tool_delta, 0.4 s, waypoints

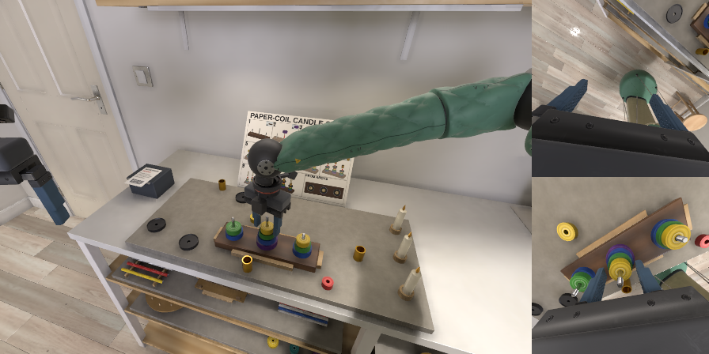R 4 480 485, 0 100 0, 82 0 -57, 52. L -375 260 283, 0 100 0, 100 0 4, 110. Camera 586, 0 55 83, 100 0 0

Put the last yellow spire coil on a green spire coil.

R506492445500500487500 L500500500
